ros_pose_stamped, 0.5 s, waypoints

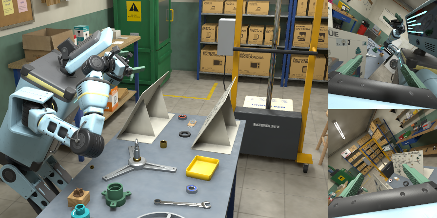R 452 -68 457, 61 79 -7, 71 -58 -40, 110. L 298 289 290, 22 -97 -7, -89 -23 40, 110. Base. Camera 804 -1619 847, -13 92 -36, 99 14 0
right_pose: {position: {x: 0.4519, y: -0.0680, z: 0.4574}, orientation: {x: -0.708, y: -0.182, z: -0.537, w: 0.420}}
right_gripper: {position: 0.1100}
left_pose: {position: {x: 0.2978, y: 0.2892, z: 0.2904}, orientation: {x: 0.652, y: -0.331, z: 0.433, w: 0.527}}
left_gripper: {position: 0.1100}
base: {forward: 0.0000, left: 0.0000, turn_left: 0.000}

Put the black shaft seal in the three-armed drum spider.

right_pose: {position: {x: 0.4517, y: -0.0688, z: 0.4574}, orientation: {x: -0.708, y: -0.182, z: -0.537, w: 0.420}}
left_pose: {position: {x: 0.2976, y: 0.2885, z: 0.2905}, orientation: {x: 0.652, y: -0.331, z: 0.433, w: 0.527}}
base: {forward: -0.0059, left: 0.0500, turn_left: 0.040}
